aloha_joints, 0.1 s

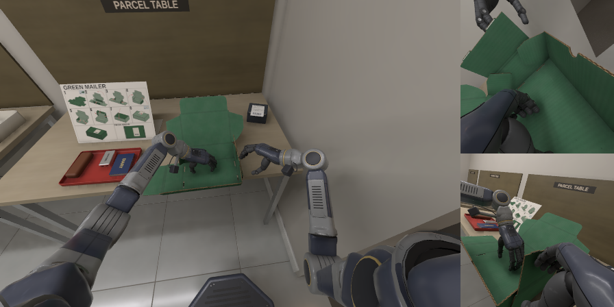R joints 34 19 -22 98 63 -77 -31, 507 -126 950, 13 54 -83, 77 47 43, 60, tips 15 9 124, 21 84 125, 4 84 125, -12 85 122, -27 87 109. L joints 18 52 -50 53 71 -73 -73, 584 64 837, 11 0 -99, -5 100 -1, 69, tips 15 -4 124, 19 -85 125, 4 -91 125, -12 -92 122, -27 -91 108. Torso joints 588. Base. Head -6 47. Camera 109 -9 1449, 68 -8 -73, -11 -99 0
[0.310, 0.914, -0.875, 0.932, 1.235, -1.280, -1.274, 0.72, 0.015, -0.004, 0.124, 0.019, -0.085, 0.125, 0.004, -0.091, 0.125, -0.012, -0.092, 0.122, -0.027, -0.091, 0.108, 0.592, 0.338, -0.387, 1.713, 1.102, -1.349, -0.541, 0.62, 0.015, 0.009, 0.124, 0.021, 0.084, 0.125, 0.004, 0.084, 0.125, -0.012, 0.085, 0.122, -0.027, 0.087, 0.109, 0.588, 0.000, 0.000, 0.000, -0.112, 0.821]

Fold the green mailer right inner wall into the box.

[0.303, 0.904, -0.881, 0.909, 1.232, -1.272, -1.293, 0.77, 0.015, -0.003, 0.124, 0.021, -0.091, 0.125, 0.004, -0.091, 0.125, -0.012, -0.092, 0.122, -0.028, -0.094, 0.107, 0.574, 0.367, -0.400, 1.689, 1.116, -1.346, -0.594, 0.63, 0.015, 0.009, 0.125, 0.021, 0.085, 0.125, 0.004, 0.084, 0.125, -0.012, 0.085, 0.122, -0.027, 0.087, 0.109, 0.587, 0.000, 0.000, 0.000, -0.112, 0.821]
